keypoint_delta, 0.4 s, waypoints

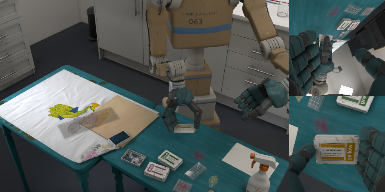R 176 1038 1166, 15 89 -44, -89 31 33, 89, tips 0 -59 180, 43 56 183, 14 56 183, -14 56 183, -43 56 183. L 426 904 1095, -77 64 -7, -16 -30 -94, 76, tips 0 53 180, 43 -49 183, 14 -49 183, -14 -49 183, -43 -49 183. Camera 1147, -1 60 80, 100 1 0

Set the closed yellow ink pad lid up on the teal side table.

R499524466455547553480498562t500525497i500489499m500488499r500488499l500489499 L499501500500497496502501504t500500500i500500500m500499500r500500500l500500500
